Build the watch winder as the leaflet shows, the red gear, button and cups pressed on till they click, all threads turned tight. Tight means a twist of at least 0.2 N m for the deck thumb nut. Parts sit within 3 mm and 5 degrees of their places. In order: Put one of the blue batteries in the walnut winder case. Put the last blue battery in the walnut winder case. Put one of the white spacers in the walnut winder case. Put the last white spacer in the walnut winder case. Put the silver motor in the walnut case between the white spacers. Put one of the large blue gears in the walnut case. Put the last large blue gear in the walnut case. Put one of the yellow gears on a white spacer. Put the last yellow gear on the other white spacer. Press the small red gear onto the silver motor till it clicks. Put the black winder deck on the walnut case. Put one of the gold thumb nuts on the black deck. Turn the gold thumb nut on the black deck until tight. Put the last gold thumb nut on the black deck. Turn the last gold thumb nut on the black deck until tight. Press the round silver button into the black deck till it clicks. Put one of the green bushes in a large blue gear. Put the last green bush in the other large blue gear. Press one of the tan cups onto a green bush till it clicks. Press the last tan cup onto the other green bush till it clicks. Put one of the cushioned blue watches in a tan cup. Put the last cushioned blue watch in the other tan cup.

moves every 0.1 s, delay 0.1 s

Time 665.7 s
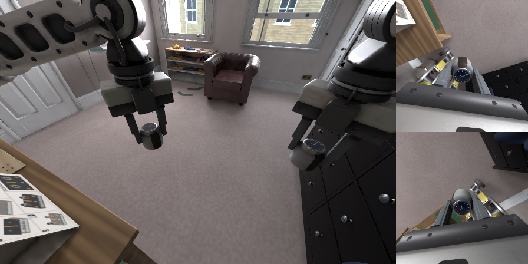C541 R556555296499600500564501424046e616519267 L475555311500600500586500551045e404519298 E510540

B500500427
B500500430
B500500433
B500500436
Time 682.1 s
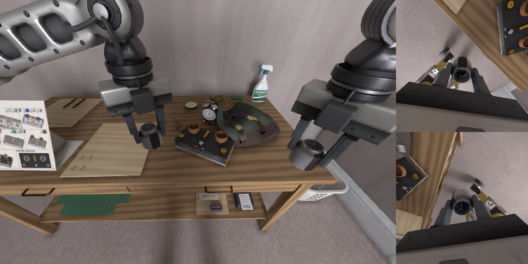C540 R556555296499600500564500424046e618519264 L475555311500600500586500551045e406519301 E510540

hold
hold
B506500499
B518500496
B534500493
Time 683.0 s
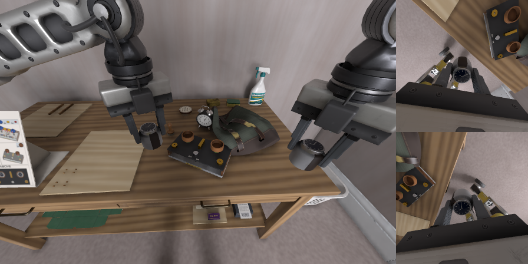C541 R556555296499600500564501423046e618519264 L475555311500600500586500551045e406519300 E510540

B541500491
B527500495
B511500498
hold
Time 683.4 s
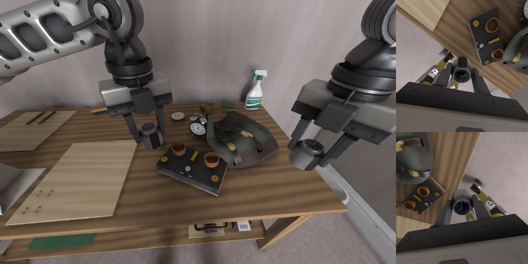C541 R556555296499600500564500424046e617519263 L475555311500600500586500551045e406519300 E510540

hold
hold
hold
hold
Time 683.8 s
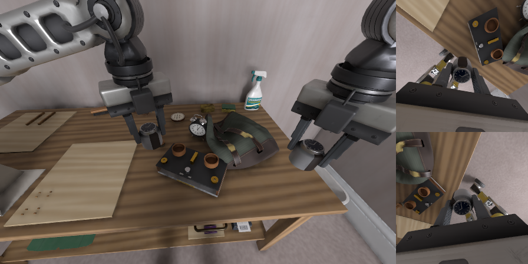C540 R556555296499600500564501424046e618519264 L475555311500600500586500550045e406519301 E510540

hold
L501505506500505500500
L502512515500511500500
L504522527500519500500
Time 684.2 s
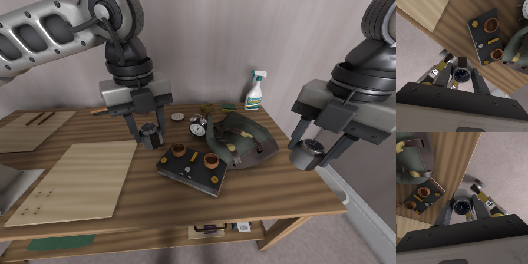C540 R556555296499600500564501424046e618519264 L475556312500600500588500548045e406519301 E510540

L506529536500527500500
L507534541500531500500
L507535543500532500500
L506535543501532500500
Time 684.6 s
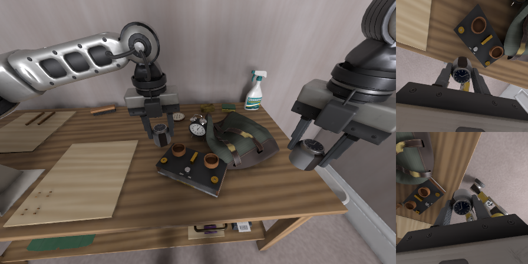C541 R556555296499600500564501424046e618519264 L477568326500600499599500514045e410526304 E510540

L507535543501533499500
L507535541501534499500
L506535538501532500500
L504538530501523500500
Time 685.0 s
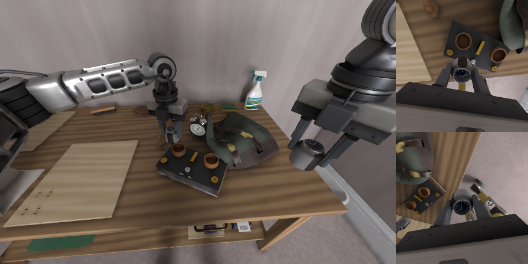C541 R556555296499600500564501424046e618519264 L480583344500600499594500466045e417534309 E510540

L503539521500513500500
L502530511500506500500
L501519503e502504500
L500509500
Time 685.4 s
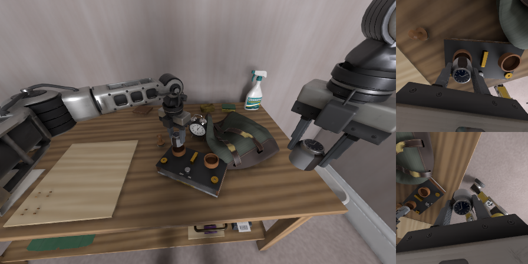C541 R556555296499600500564500424046e618519264 L481598353500600499584500445045e424540311 E510540

L500505500
hold
L500502500
hold
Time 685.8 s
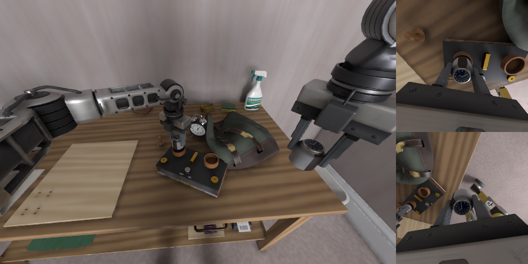C541 R556555296499600500564500424046e618519264 L481601353500600500583500445045e424541311 E510540

hold
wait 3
L500499499
hold
L500499499
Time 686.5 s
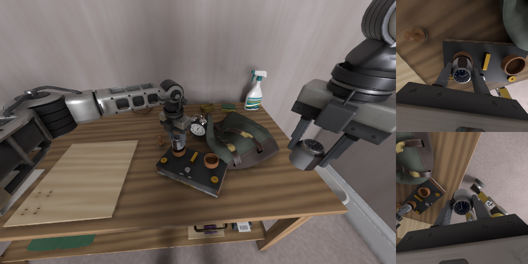C541 R556555296499600500564500424046e618519264 L481602353500600500583500445045e424541311 E510540

hold
hold
L500503500
L501506499
L501508499500501500500
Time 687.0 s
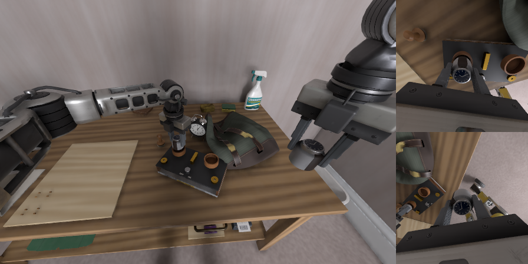C541 R556555296499600500564501424046e618519264 L481602353500600500584500445045e424541311 E510540

L500507500
L500505500
hold
hold
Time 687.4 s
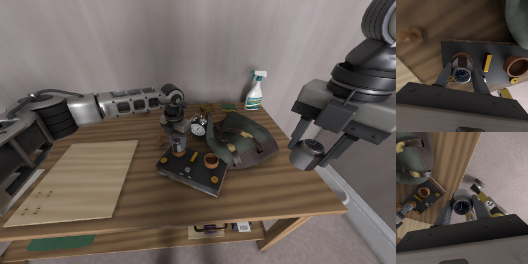C541 R556555296499600500564500424046e618519264 L482605353500600500583500444045e424542311 E510540

hold
L500502500
L500506500
L500508500
L500508500500500500510
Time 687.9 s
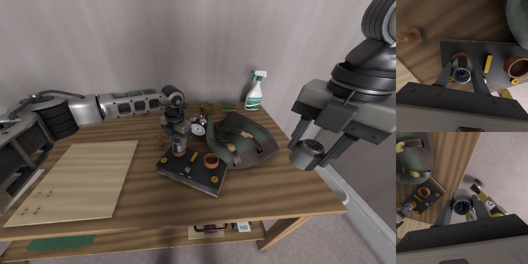C541 R556555296499600500564501424046e618519264 L482607353500600500583500444045e424543311 E510540

hold
hold
hold
L499499500
L499492500
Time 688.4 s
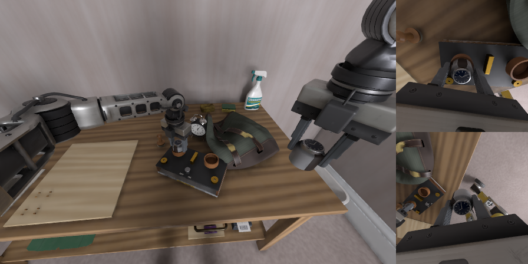C541 R556555296499600500564501424046e618519264 L482609353500600500583500444055e424544311 E510540

L500482498
L499472490
R499500501 L497466480500499500503
R495504505500502500500 L495462470500498500500
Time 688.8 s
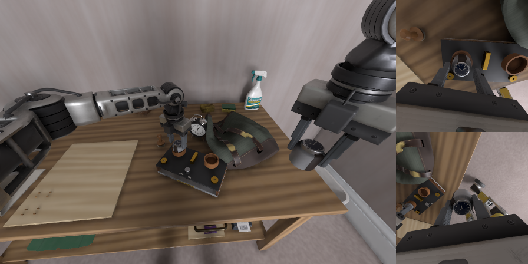C541 R556555296499600500564500424046e618519264 L481602351500600500583500444055e422541310 E510540

R489509511500504500500 L494462464500498500500
R480517520500507500500 L493462461500498500500
R472524528500510500500 L493462460500498500500
R469528532500511499500 L493462460499498500500
